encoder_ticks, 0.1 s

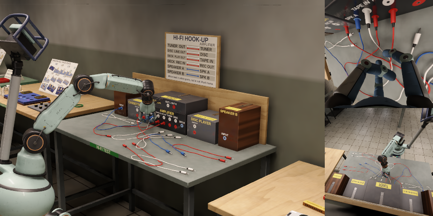R joints 25 25 66 40 71 94, 632 -123 77, 35 42 -84, -53 -65 -54, 28, tips 0 28 102, 17 9 146, -17 9 147. Torso joints 44. Base. Camera -935 -1950 745, 66 71 -24, 73 -68 0
2330,2337,2795,2502,2851,3113,28,0,28,102,17,9,146,-17,9,147,44,0,0,2048

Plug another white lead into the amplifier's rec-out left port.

2322,2397,2676,2455,3001,2991,29,0,28,102,17,9,146,-17,9,147,44,0,0,2048
